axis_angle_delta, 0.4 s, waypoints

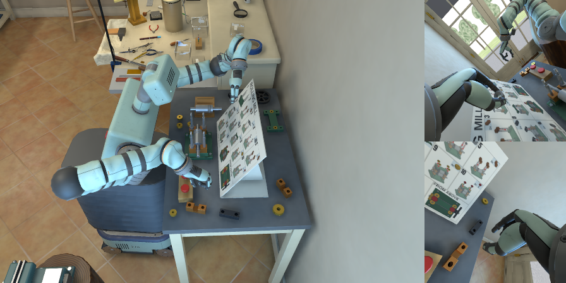R 398 -309 181, 0 0 -100, 98 -18 -1, 17, tips 13 19 104, 13 60 106, 5 37 62. L 498 29 282, -9 -26 -96, -5 96 -26, 6, tips 13 -26 105, 13 -53 105, 6 -38 53. Base. Camera 466 -917 1113, -3 66 -75, 100 5 0

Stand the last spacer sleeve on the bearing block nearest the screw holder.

right position: 0.0 -0.1 0.0; gripper: 1.6; thumb: 0.0 0.0 0.0; index: 0.0 0.0 0.0; middle: 0.0 0.0 0.0
left position: -8.1 -4.6 -6.1; rotation: 0.59 0.68 -0.44 15.4; gripper: 0.0; thumb: 0.1 -1.2 -0.4; index: 0.2 1.3 -0.4; middle: 0.0 0.0 0.0
base: 0.0 0.0 0.0
